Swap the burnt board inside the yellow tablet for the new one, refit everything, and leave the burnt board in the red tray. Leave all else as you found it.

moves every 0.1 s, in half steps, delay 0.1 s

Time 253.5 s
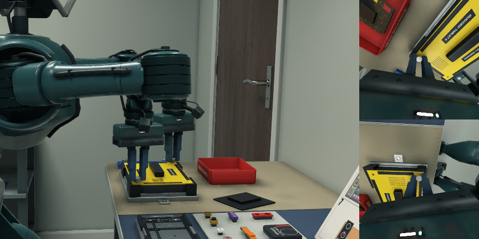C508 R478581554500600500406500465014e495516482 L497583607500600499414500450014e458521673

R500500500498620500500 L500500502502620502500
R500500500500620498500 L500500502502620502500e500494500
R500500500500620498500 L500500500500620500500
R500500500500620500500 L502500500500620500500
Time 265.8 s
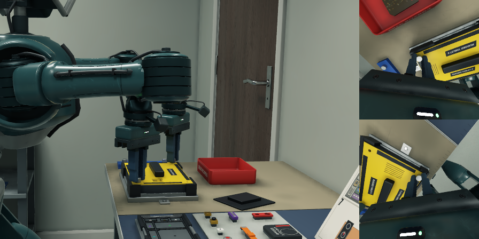C508 R478582554500600500433500425014e495516482 L497583607500600500447500415014e459521673

R500500498498622500500 L500500500500622502500e500498500
R500500498498622500500 L500500502502622502500
R500500498500622500500e498490502 L500500500502622500500
R500500498500622500500 L500500502500622500500
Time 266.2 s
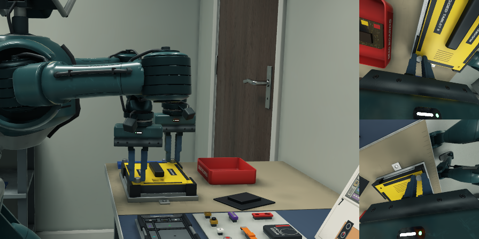C508 R478582554500600500400500503014e495516482 L497583607500600500401500486014e459521673

R498500498498622500500 L500500502500622500500e498498502
R498500498498622500500 L500500502502622502500
R498500500498622500500 L500500500502622500500
R498500500500622500500 L500500500502622502500
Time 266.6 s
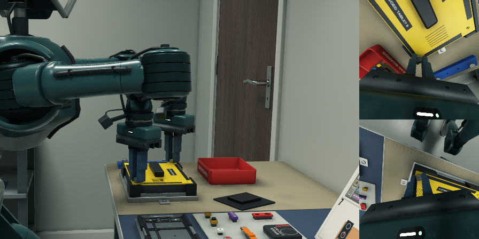C508 R478582554500600500438500579014e495515482 L497583607500600500426500567014e459521673

R498500500500622500500e500492502 L500500500500622502500e500498498
R500500500498620500500 L500500500500620502500
R500500500498620500500 L500500500500622500500
R500500500500622500500 L500500500502622500500e500496500
